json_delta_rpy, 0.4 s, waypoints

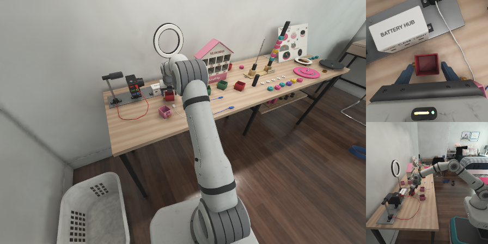R 804 0 49, 35 -3 -94, -11 -99 0, 74. Camera 2 128 608, 67 -19 -72, -27 -96 0

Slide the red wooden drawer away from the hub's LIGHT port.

{"arm": {"position": {"x": 0.2, "y": 0.0, "z": 0.5}, "grip": 0.49}}
